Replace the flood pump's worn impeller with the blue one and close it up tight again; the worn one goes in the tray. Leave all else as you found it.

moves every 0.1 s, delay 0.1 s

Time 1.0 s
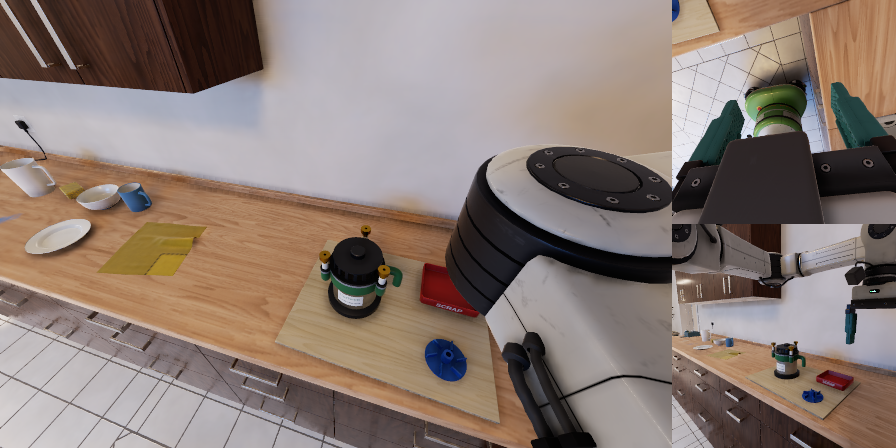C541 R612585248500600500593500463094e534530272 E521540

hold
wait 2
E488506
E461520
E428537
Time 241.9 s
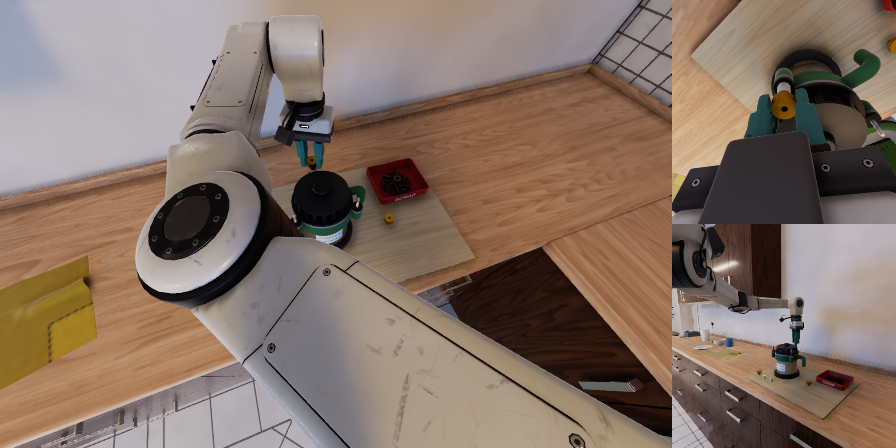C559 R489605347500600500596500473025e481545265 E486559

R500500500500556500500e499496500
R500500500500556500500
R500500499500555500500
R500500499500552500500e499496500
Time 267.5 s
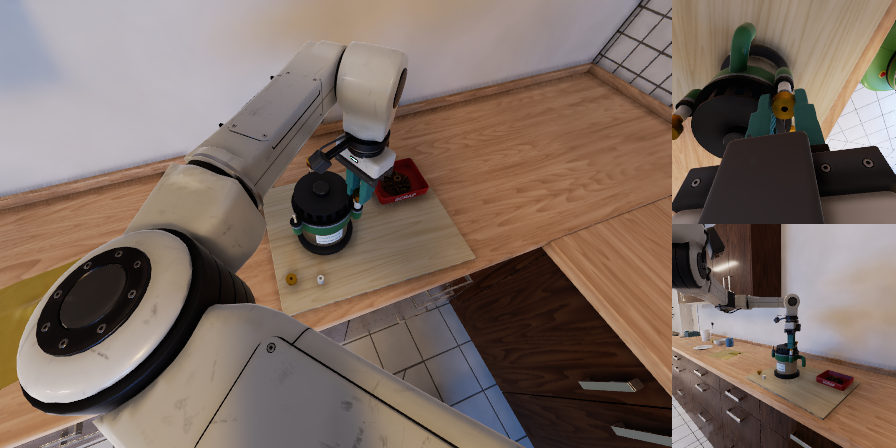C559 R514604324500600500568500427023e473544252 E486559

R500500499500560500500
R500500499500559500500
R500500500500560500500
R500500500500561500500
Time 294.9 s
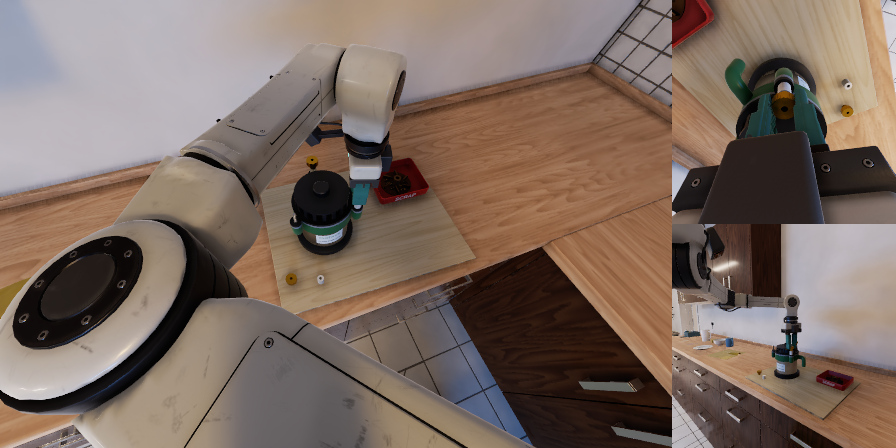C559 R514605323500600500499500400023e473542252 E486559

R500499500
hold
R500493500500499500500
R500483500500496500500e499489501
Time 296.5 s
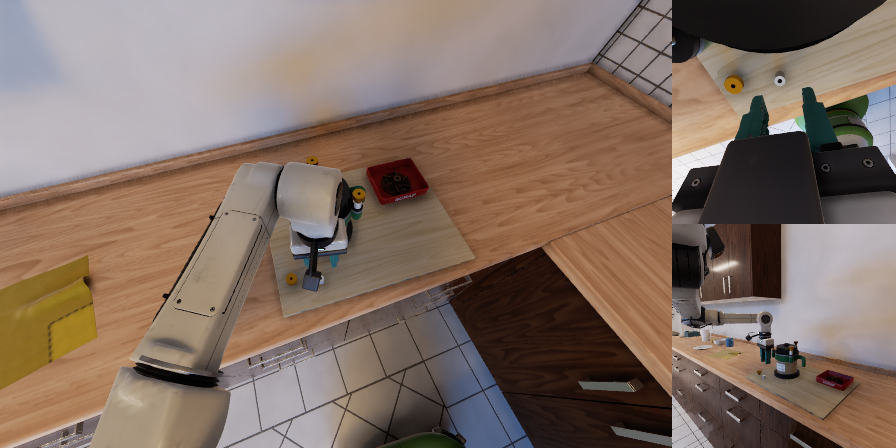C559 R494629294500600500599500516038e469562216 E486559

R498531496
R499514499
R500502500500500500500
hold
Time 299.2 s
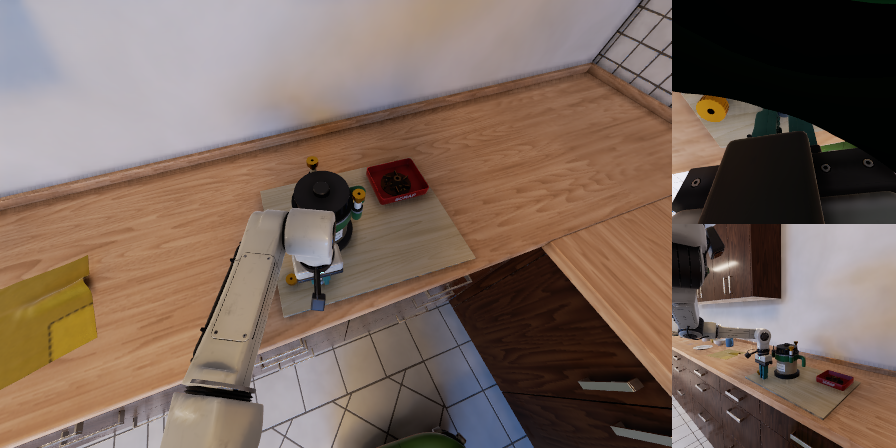C559 R493647293500600500597500524014e475575213 E486559

R499458502500516500500e485472504
R496443507500525500500
R492434513500532500500
R491432516500535500500
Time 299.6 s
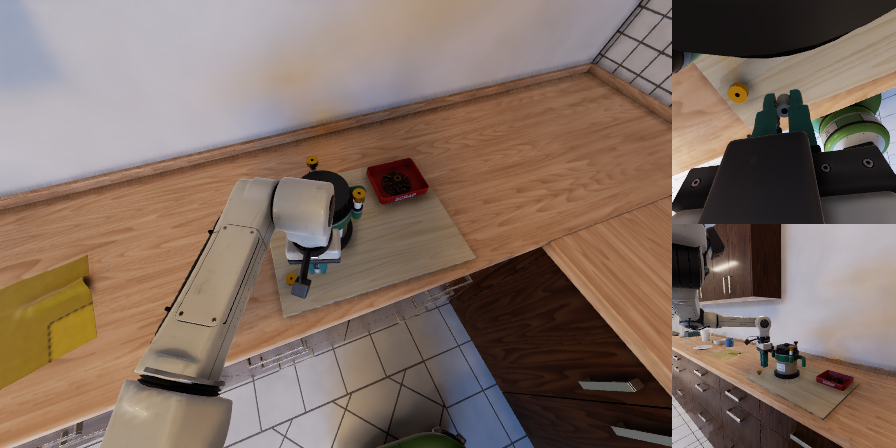C559 R491627295500600500600500497014e470564215 E486559

R487438522500535500500
R483448529500535500500e493460527
R480467533500532500500
R481488532500526500500
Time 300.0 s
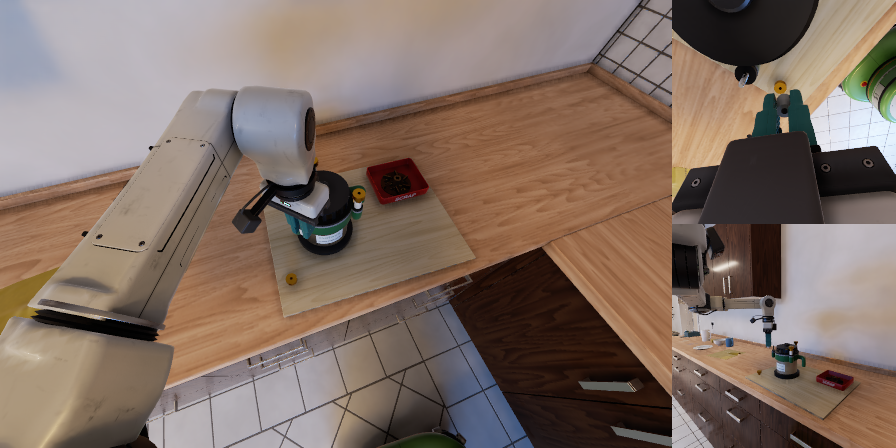C559 R485603305500600500585500448014e465546224 E486559

R486501524500517500500
R493502512500508501500
hold
hold
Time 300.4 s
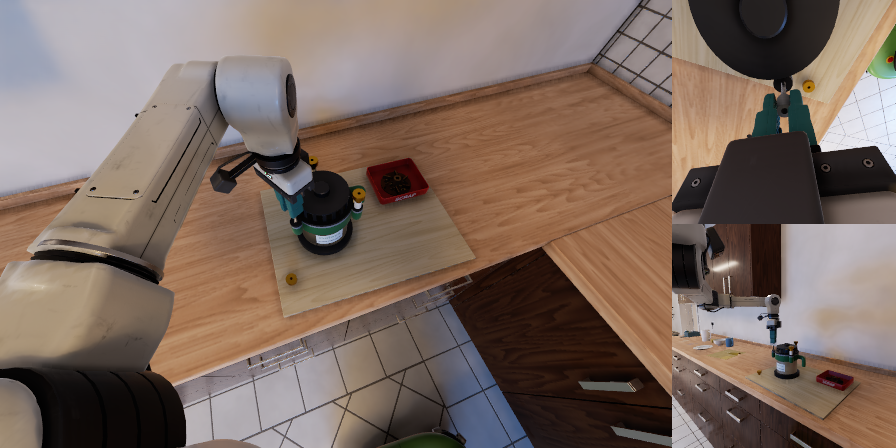C559 R480602314500600500572500431014e466543232 E486559

hold
R500504499
R500508500
R500509500
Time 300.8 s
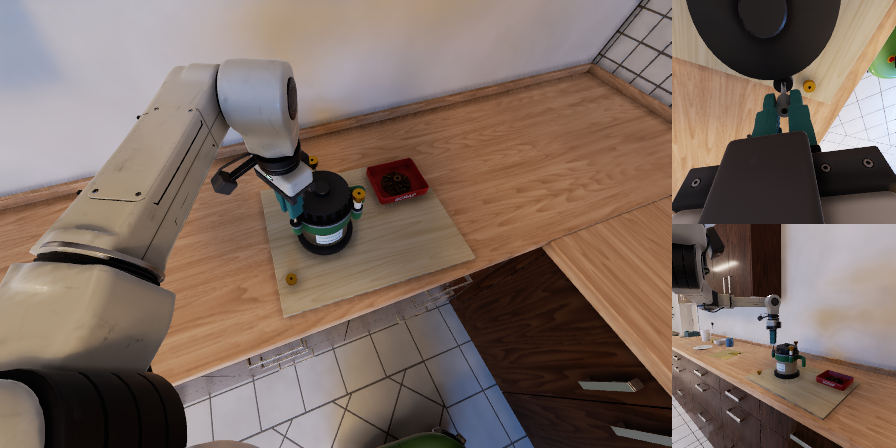C559 R480604313500600500572500431014e466543232 E486559

R501509500
R500511500
R500512500
R500512499
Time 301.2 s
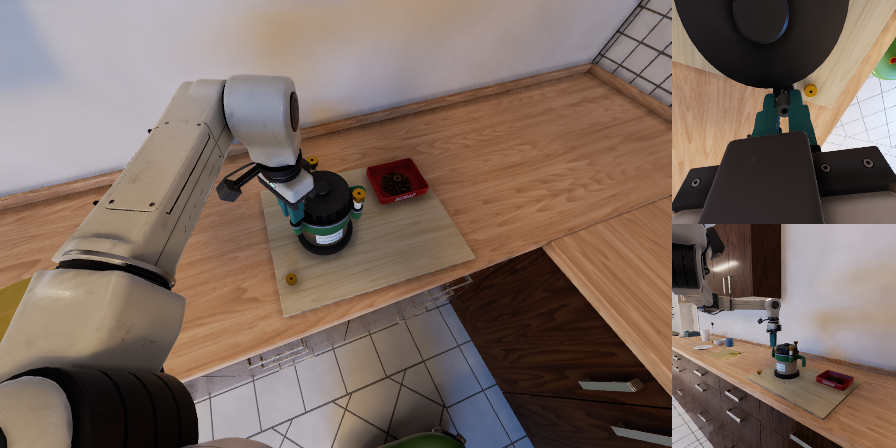C559 R480608314500600500573500431014e466546232 E486559

R501512499
R500508500
hold
hold
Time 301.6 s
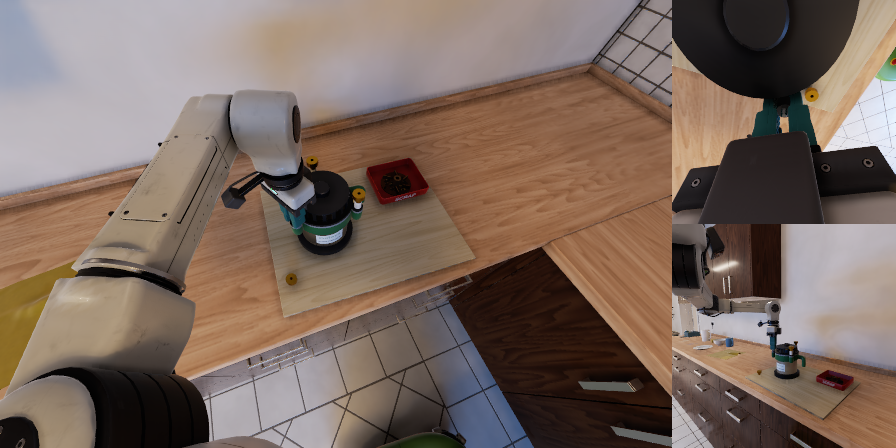C559 R480612314500600500573500431014e467548232 E486559

R500500500500500500528
hold
hold
hold
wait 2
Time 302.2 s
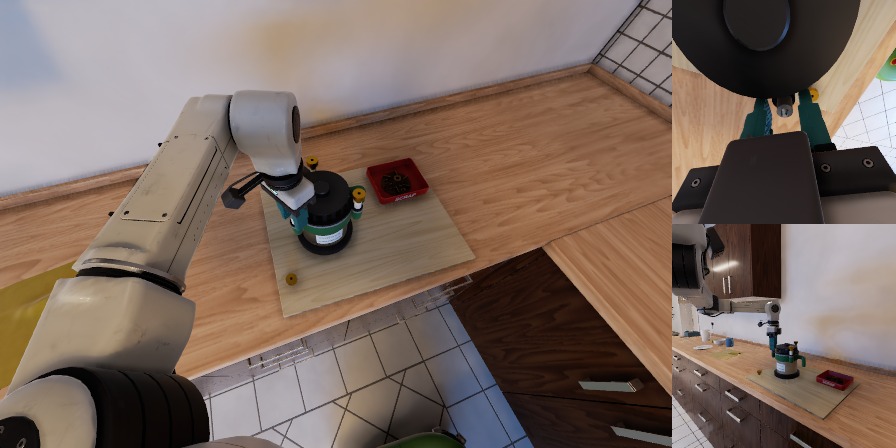C559 R480612314500600500573500431035e467548232 E486559

hold
hold
R500498500
R500491500e498492499
R500483500e497487499
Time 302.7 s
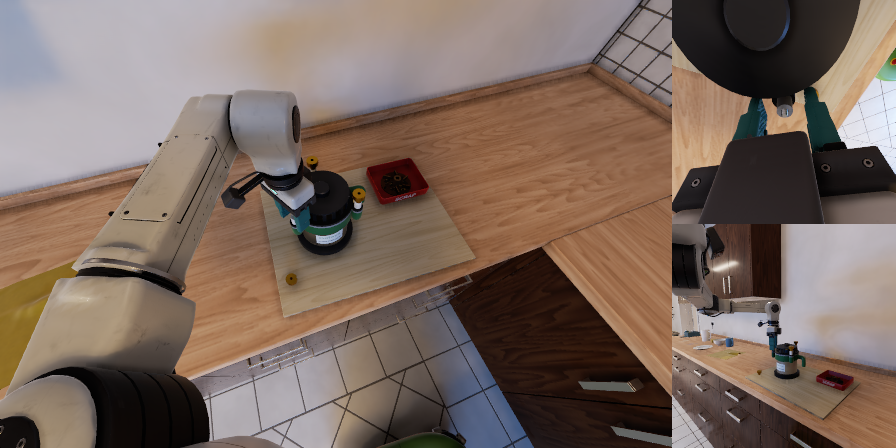C559 R480612314500600500573500431042e467548232 E486559

R500477499
R500477497500498500500
R497489483500488500500
R493505467500476500500
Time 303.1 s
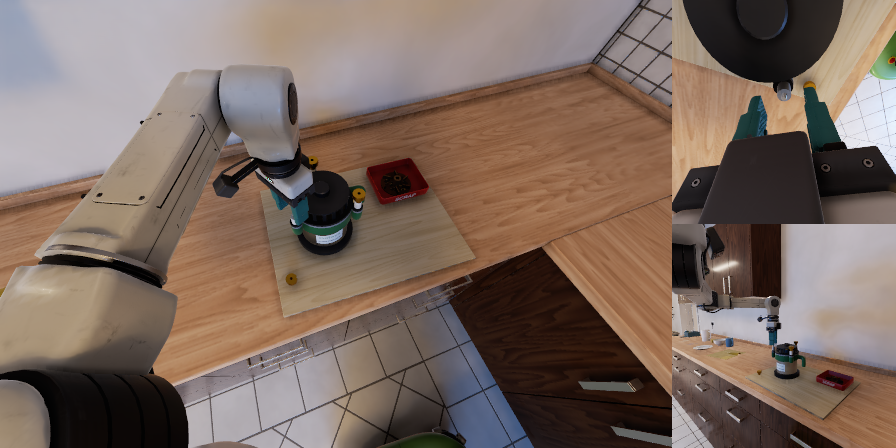C559 R480604313500600500573500432042e466543232 E486559

R490529460500465500500e498519459
R491548462500458500500
R494560470500457500500
R496563479500460500500
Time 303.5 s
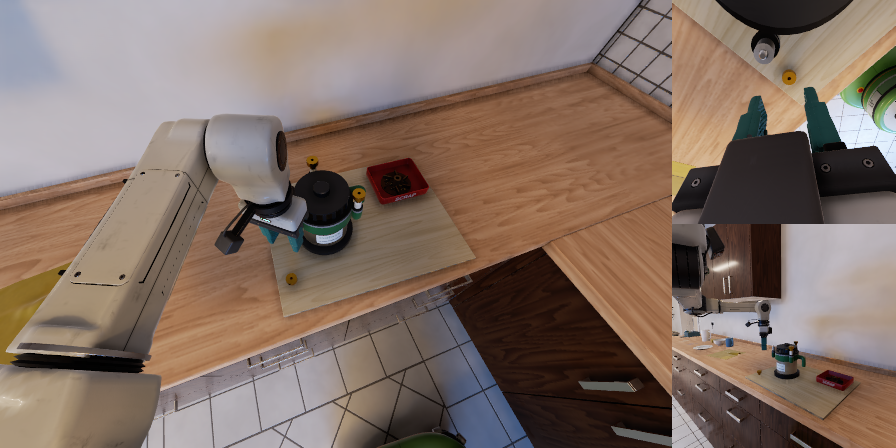C559 R477611300500600500594500465042e465551217 E486559

R498555488500468500500
R499541495500476500500e510524496
R500521498500487500500
R500507500
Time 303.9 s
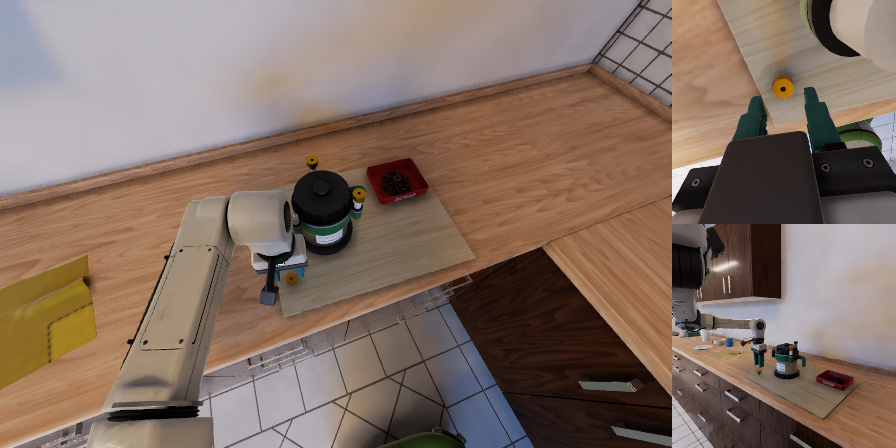C559 R476637292500600500598500521042e470566211 E486559

R500500500
R500499500500500500500
hold
R500503500
R500510500
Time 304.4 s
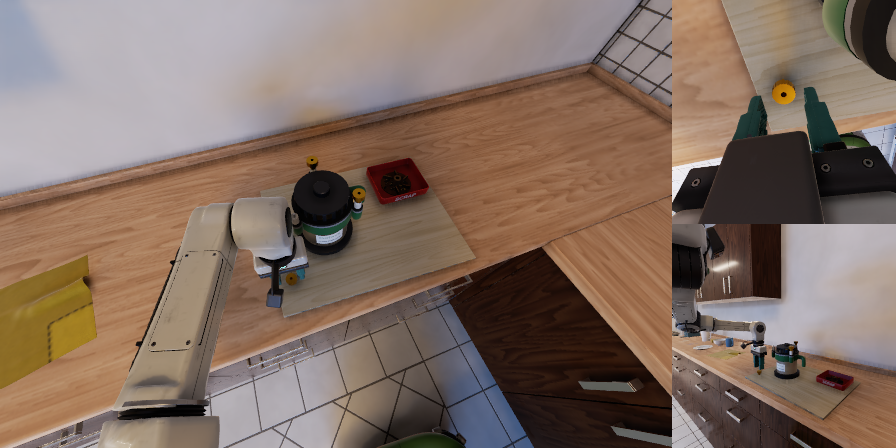C559 R476639292500600500597500525042e471567211 E486559

R500515500
R500516500
R501512500
hold
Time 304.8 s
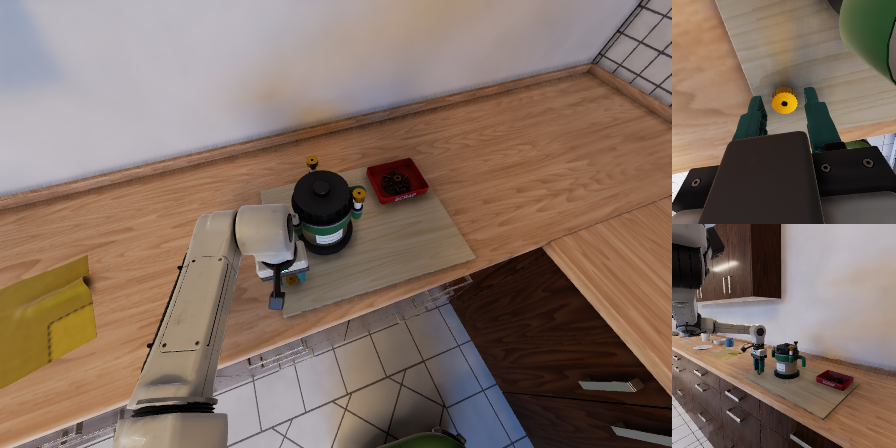C559 R475644292500600500597500525042e472569211 E486559

R500501500
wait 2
R500499500500500500460
R500499500500500500460
R500500500500500500460
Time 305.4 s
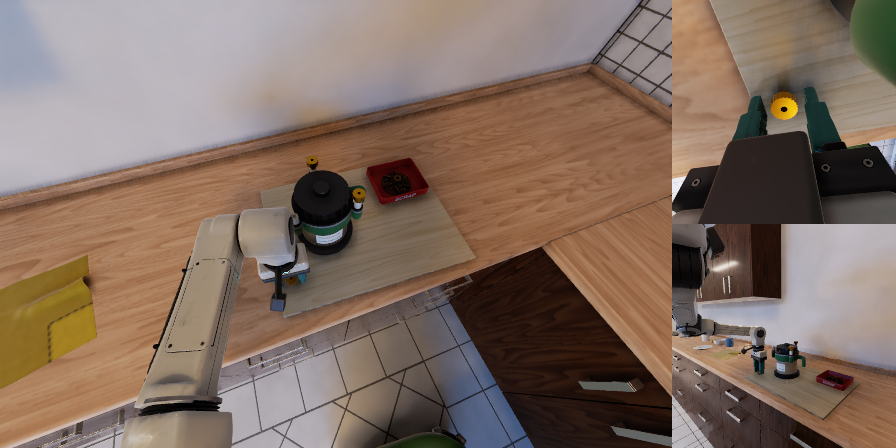C559 R475646292500600500597500525042e473570211 E486559

R500500500500500500462
hold
hold
R500497500
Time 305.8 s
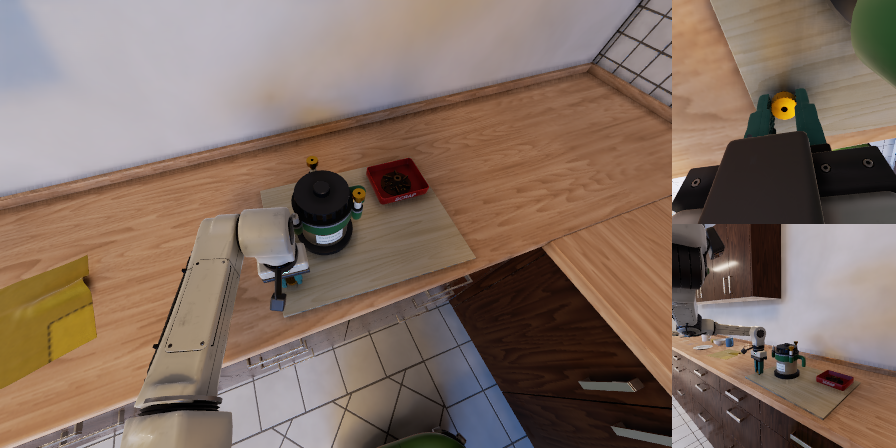C559 R475646292500600500597500525025e473570211 E486559

R500484500
R500468501500497500500
R500451502500481500500e491481499
R502440505500463500500e491480502
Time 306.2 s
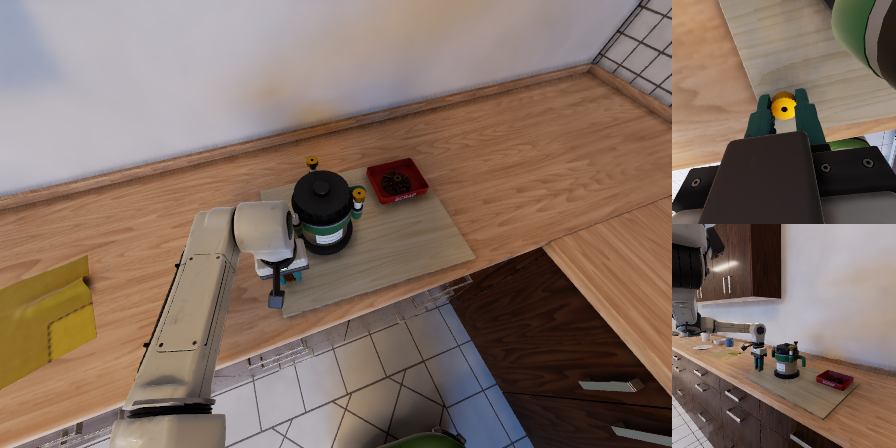C559 R475639293500600500597500526024e471568211 E486559

R502436507500450500500e493482507
R503440509500444499500e495486511
R503450512500441499500e497491516
R504461515499441500500e499495521
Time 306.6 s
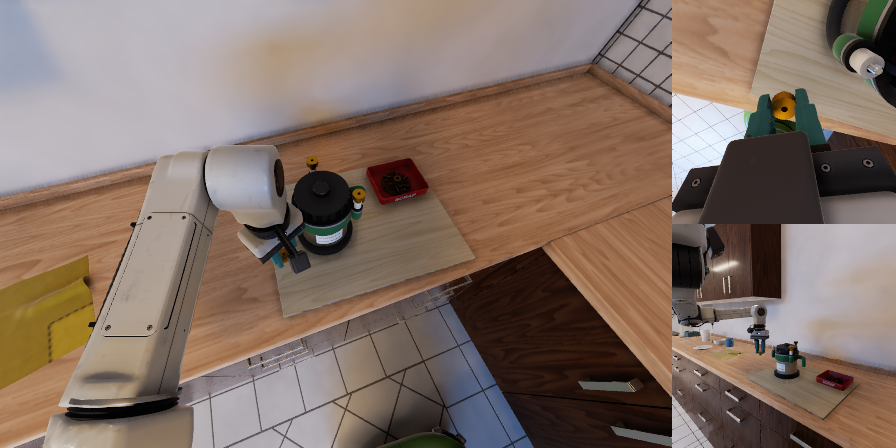C559 R476614295500600501560500580024e468560213 E486559

R505474520499441500500e501499525
R506485524500440500500e504503527
R506494527500440500500e506506528
R507498527500443500500e507506528
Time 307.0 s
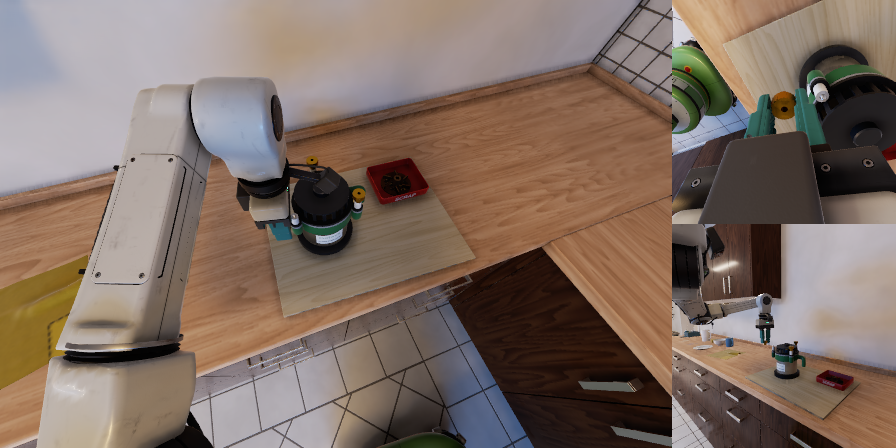C559 R478601303500600500477500597024e469559223 E486559

R506500522500452501500e502495521
R504500516500464501500e497483513
R502499509501480500500e496485505
hold
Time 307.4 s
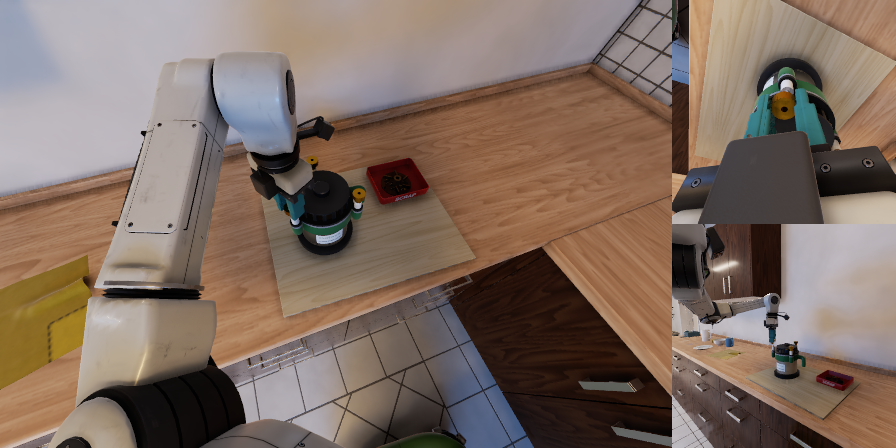C559 R480601312500600499423500564024e470557233 E486559

hold
hold
hold
R500504500
R500507500
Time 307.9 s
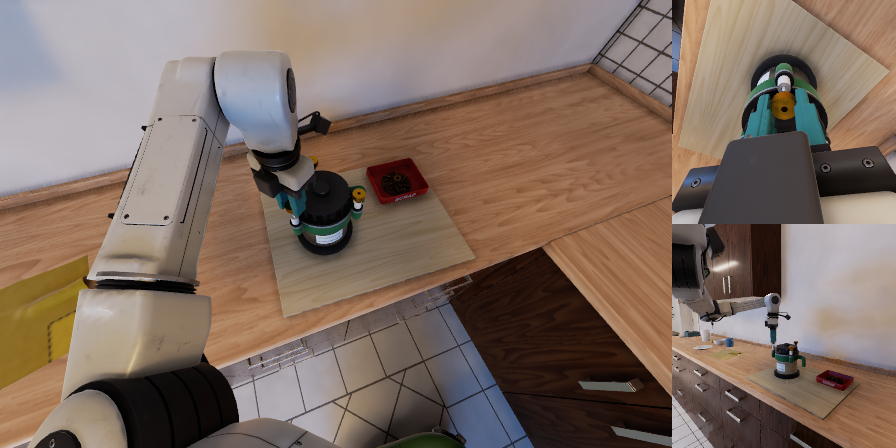C559 R481601314500600500416500555024e469556233 E486559

R500508500
R500508499500504500500
R500505499500525500500
R500502499500548500500e496489499
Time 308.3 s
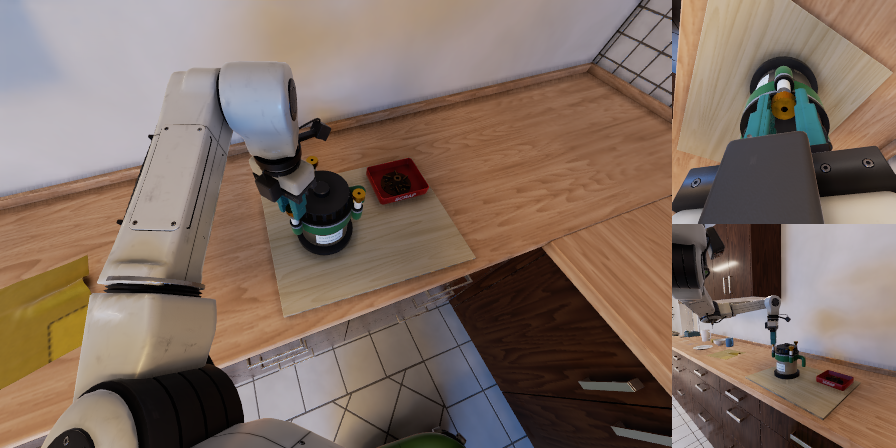C559 R481604314500600500418500557024e470558233 E486559

R500502499500559500500
R500502499500561500500
R500502499500562501500e497489500
R500502499500562501500
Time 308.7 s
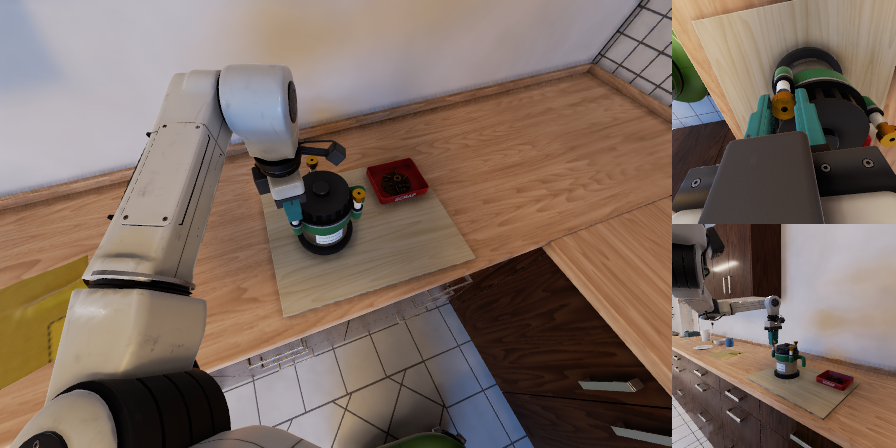C559 R481604314500600500480500598024e468554232 E486559

R500502499500562500500e497489500
R500502499500562500500
R500502499500562500500
R500502499500562500500e498491500
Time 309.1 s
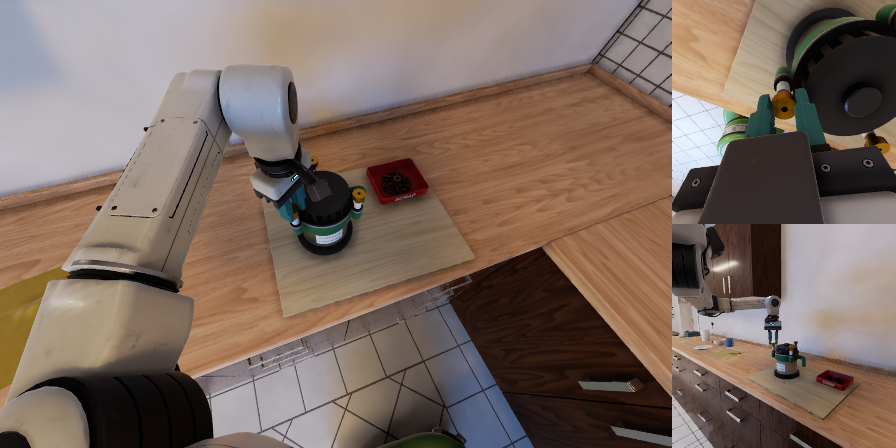C559 R481604314500600500564500577024e467549232 E486559

R500502499500562500500
R500502499500562500500e498491500
R500502499500562500500
R500502499500562500500
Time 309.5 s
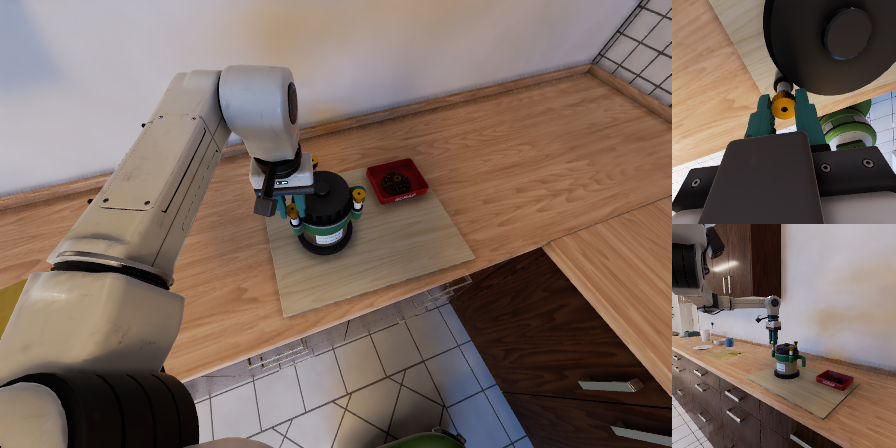C559 R481604314500600500600500497024e466545232 E486559

R500502500500562500500e499493501
R500502500500562500500
R500502500500562500500
R500501500500562500500e499493500
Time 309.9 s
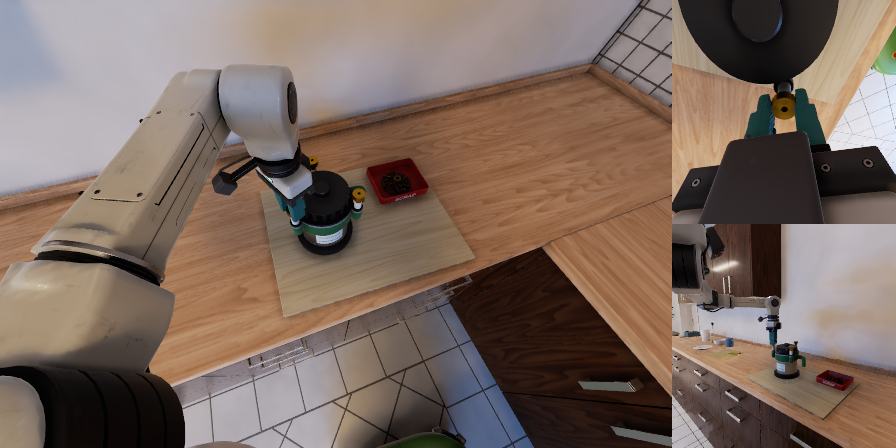C559 R480604314500600500560500420024e466542232 E486559

R500499500500562500500
R500497500500562500500e500500500
R500496500500561500500
R500496500500559500500
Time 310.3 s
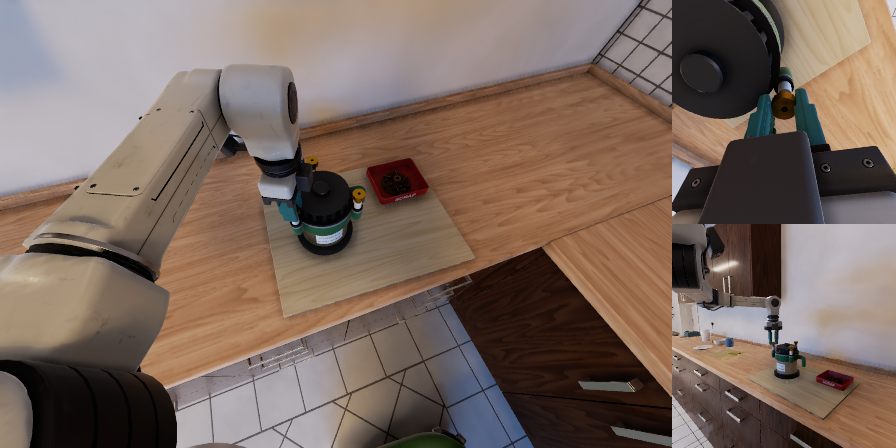C559 R480604314500600500475500403024e466541233 E486559

R500496500500559500500
R500496500500558500500
R500496500500539500500
R500496500500516500500
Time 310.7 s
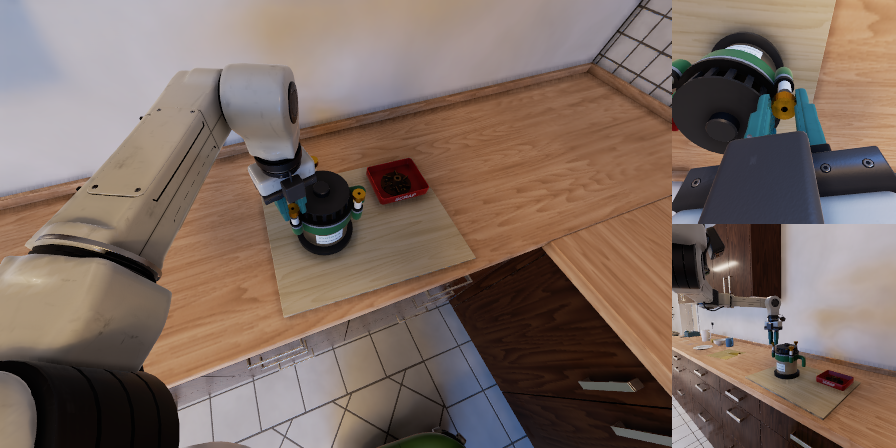C559 R481604314500600500410500456024e466541233 E486559

hold
hold
R500498499500498500510
R500499499500497500507
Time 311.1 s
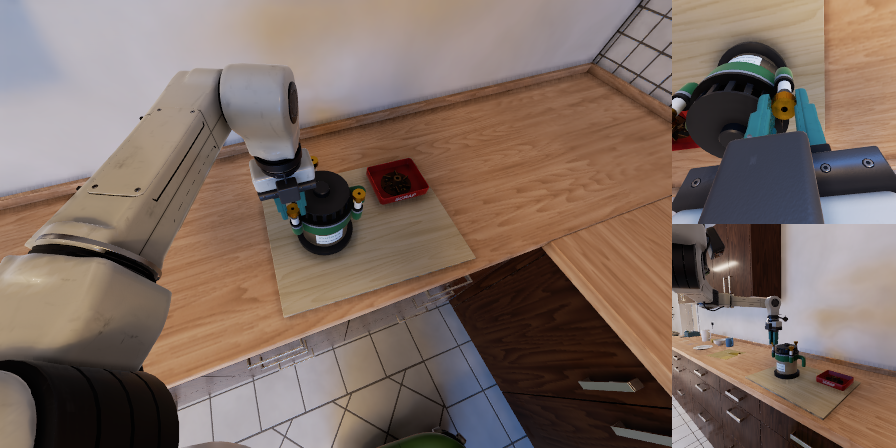C559 R481605314500600500405500470024e466541233 E486559

R500500499500495500500
R500500499500490500500
R500500499500472500500e500502499
R501500500500452500500
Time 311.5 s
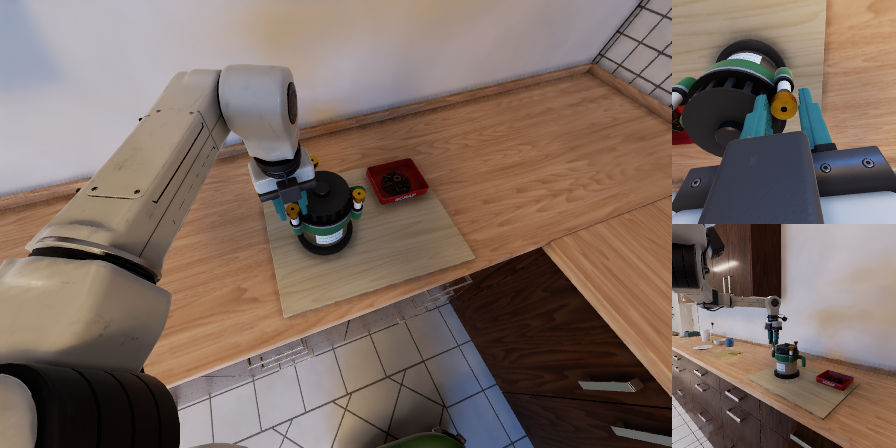C559 R480605314500600500407500464031e466541232 E486559

R501500500500441500500e501505501
R501500500500439500500
R500500500500439500500e501505500
R500500499500438500500
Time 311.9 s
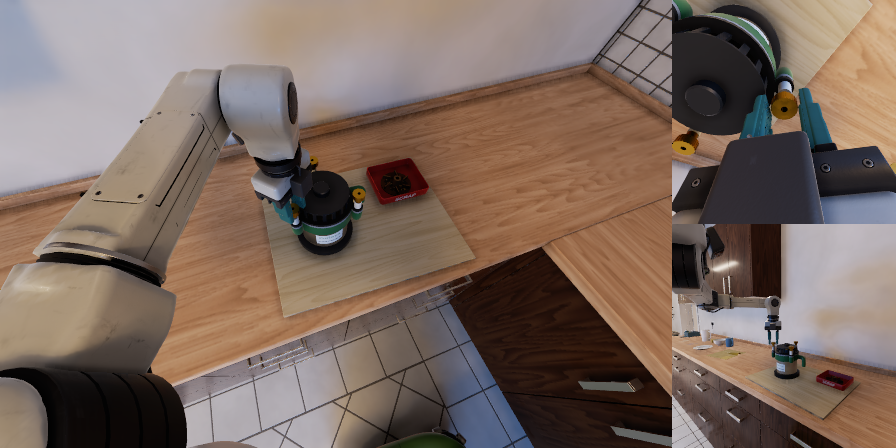C559 R481604314500600500462500408031e466544232 E486559

R500500500500438500500
R501500500500439500500e501506500
R501500500499439500500
R500499500499439500500
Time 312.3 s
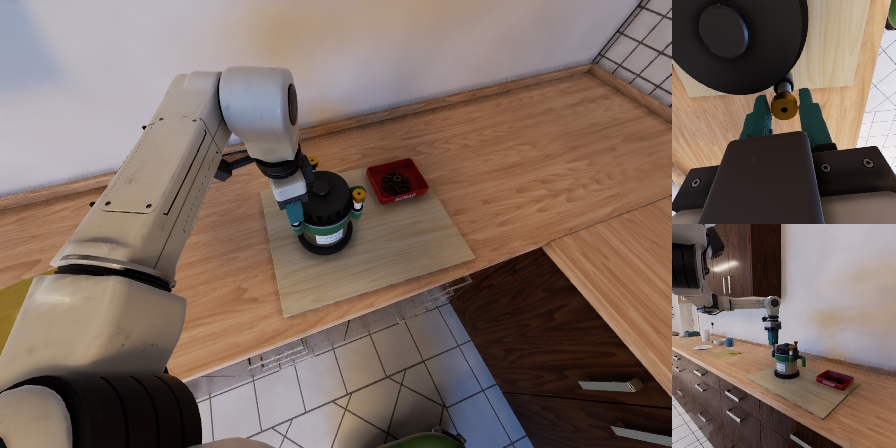C559 R481605314500600500539500408031e467547232 E486559

R500500500500439500500e502509500
R500500500500439500500
R500499500500439500500
R500500500500438500500e503510500
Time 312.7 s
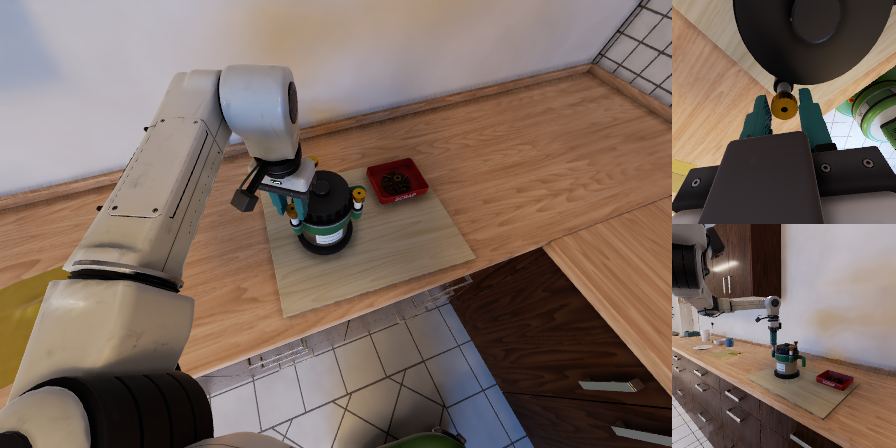C559 R481604314500600500596500472031e467550232 E486559

R500500499500438500500
R500500499500439500500e503510500
R500500500500439500500
R501499500500439500500e504511502
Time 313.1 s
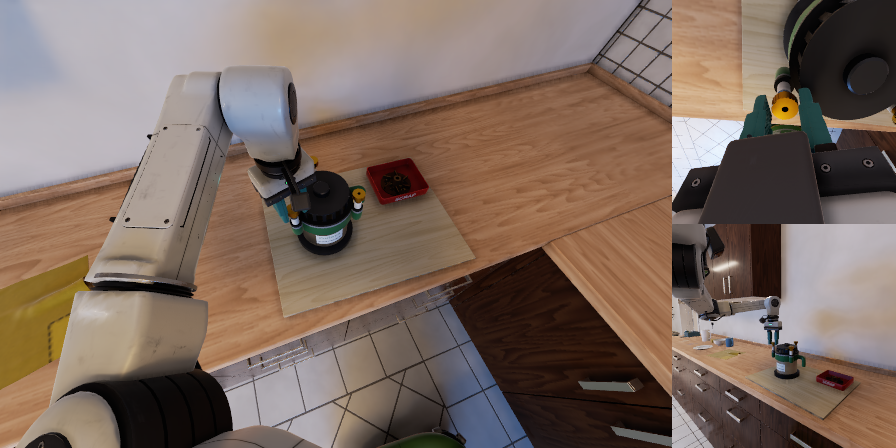C559 R480605314500600500574500567031e469555232 E486559

R501499500500439500500
R500499500500439500500e505512502
R500500500500439500500
R500500500500439500500e506513502
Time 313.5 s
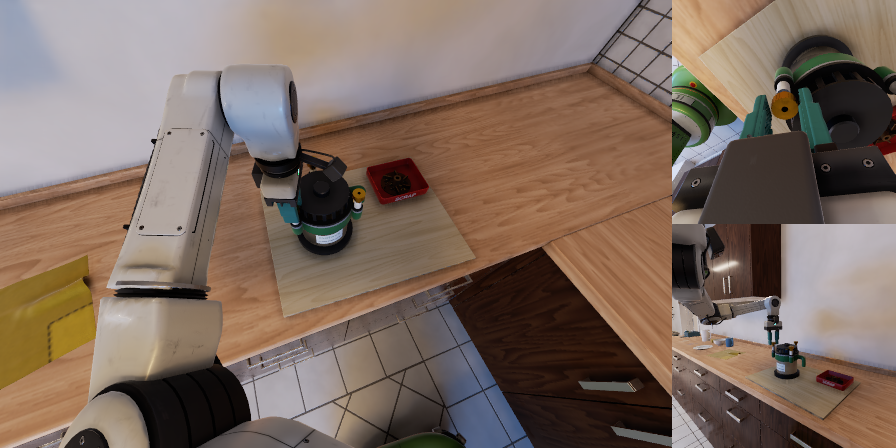C559 R481604314500600500494500600031e471560233 E486559

R501500500500438500500
R500500500500442500500e506512503
R500500500500464500500
R500499500500487500500
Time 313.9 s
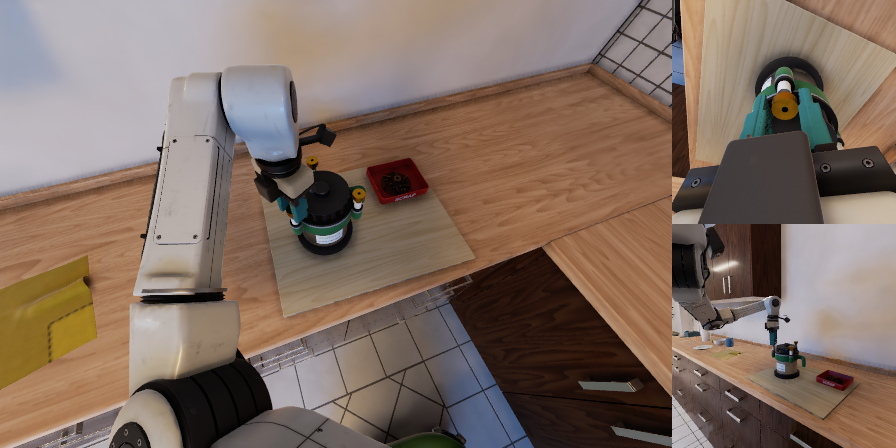C559 R481605314500600500419500559031e474566234 E486559

R500499499500498500500
R500500499
hold
R500500500500500500468
hold
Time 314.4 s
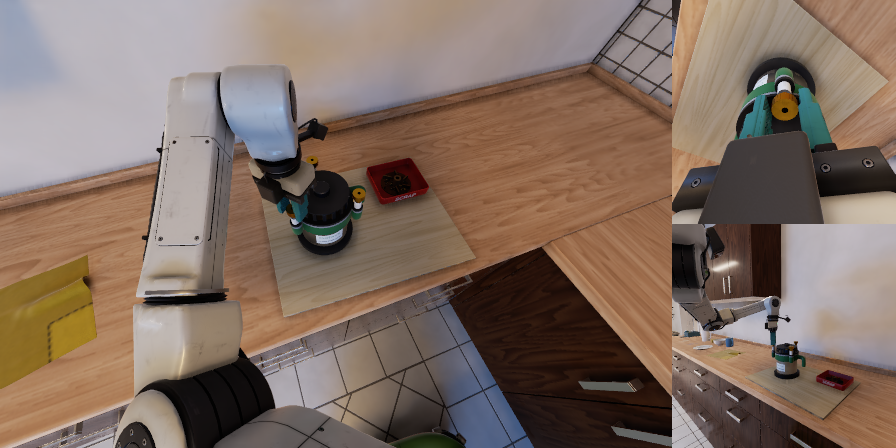C559 R480604314500600500413500549031e474567234 E486559

hold
hold
hold
hold
R501499500500514500500e493485498
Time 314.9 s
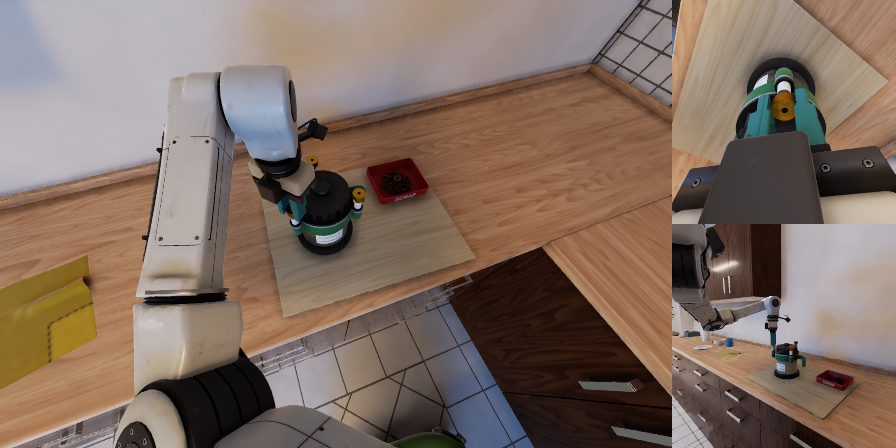C559 R480604314500600500413500549024e474567234 E486559

R501500500500538500500e485467495
R500500500500554500500
R500499500500560500500e493482498
R500499500500561500500
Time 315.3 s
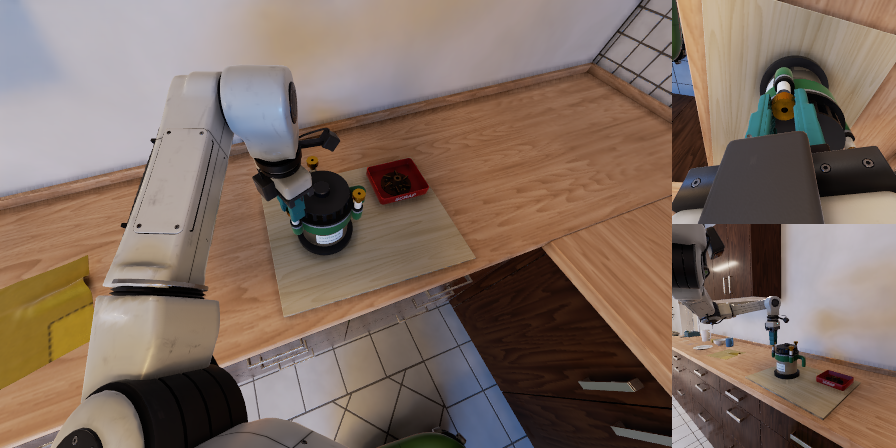C559 R481605314500600500444500583023e470558233 E486559

R500499500500561500500e495485499
R500500500500561500500
R500500499500562500500
R500500499500562500500e497490499
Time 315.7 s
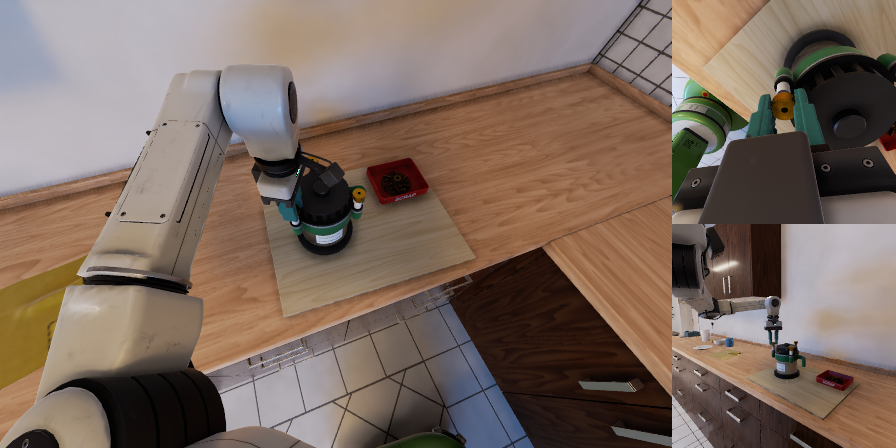C559 R480605314500600500529500596023e468552232 E486559

R500500499500561500500
R500500499500561500500e497489499
R500499499500561500500
R500499499500561500500
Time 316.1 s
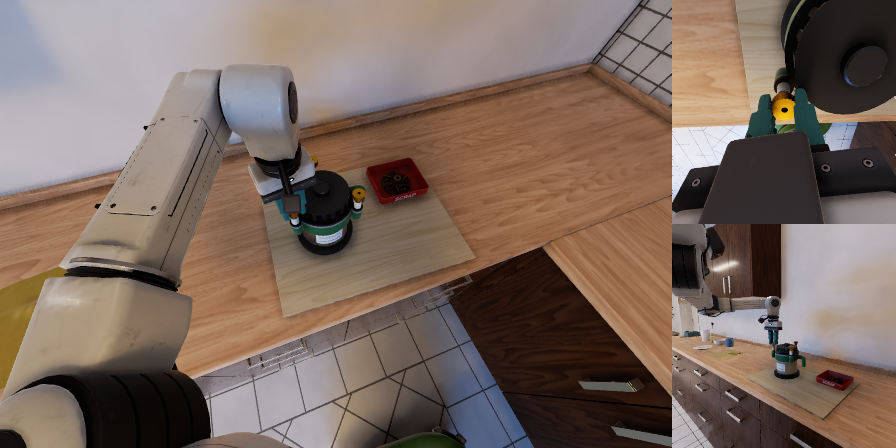C559 R480604314500600500593500536023e467548232 E486559

R500500499500561500500e498491499
R500500499500562500500
R500500499500562500500
R500500499500561500500
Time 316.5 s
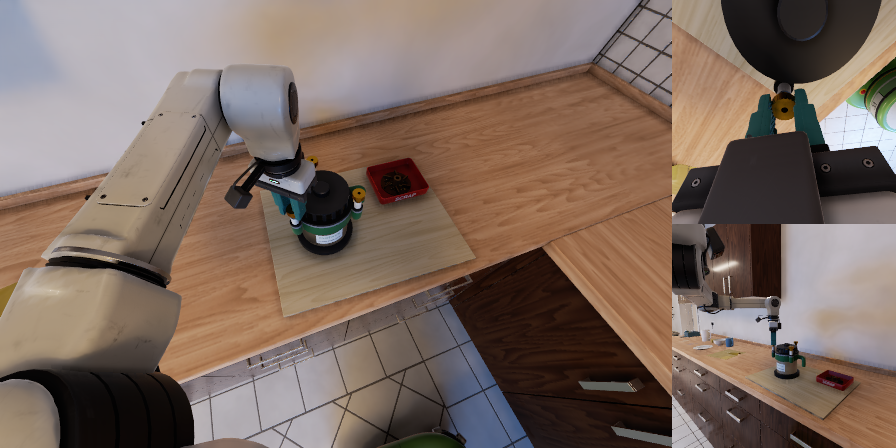C559 R481605314500600500587500450023e466544232 E486559

R500499499500559500500
R500499499500559500500
R500499499500560500500
R500500499500561500500e499493500
